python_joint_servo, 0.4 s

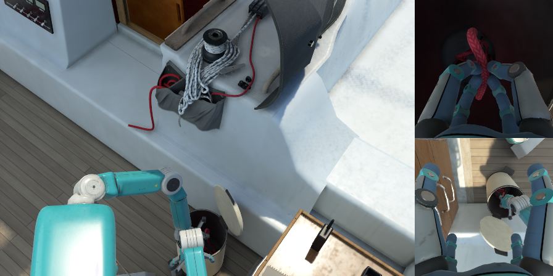R joints 104 25 -65 95 95 -98 2, 418 21 772, 0 0 -100, 0 100 0, 126, tips 0 -73 123, 72 0 123, 0 72 123, -72 0 123. L joints 76 32 -127 77 -146 43 113, 493 276 331, 40 19 -90, 92 -2 40, 13, tips 0 15 124, 11 0 124, 0 -11 124, -15 0 124. Torso joints 187. Camera 376 -470 2248, 9 56 -82, 99 -13 2
right.servo_j([1.819, 0.439, -1.141, 1.660, 1.652, -1.706, 0.039])
right.gripper.move(0.126)
right.move_thumb(0.000, -0.073, 0.123)
right.move_index(0.072, 0.000, 0.123)
right.move_middle(0.000, 0.072, 0.123)
right.move_ring(-0.072, 0.000, 0.123)
left.servo_j([1.327, 0.553, -2.211, 1.345, -2.551, 0.758, 1.970])
left.gripper.move(0.013)
left.move_thumb(0.000, 0.015, 0.124)
left.move_index(0.011, 0.000, 0.124)
left.move_middle(0.000, -0.011, 0.124)
left.move_ring(-0.015, 0.000, 0.124)
torso.move(0.187)

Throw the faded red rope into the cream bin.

left.servo_j([1.318, 0.548, -2.208, 1.329, -2.552, 0.753, 1.967])
left.gripper.move(0.000)
left.move_thumb(0.000, -0.002, 0.113)
left.move_index(-0.011, 0.000, 0.107)
left.move_middle(0.000, 0.011, 0.107)
left.move_ring(0.010, 0.000, 0.106)
